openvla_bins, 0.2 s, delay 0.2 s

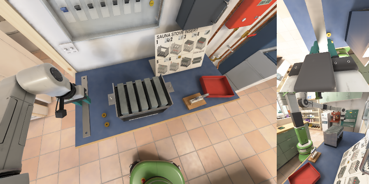R -278 51 478, 0 41 91, 96 -25 11, 32. Camera 649, 0 -41 -91

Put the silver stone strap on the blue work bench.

121 143 161 128 128 128 54
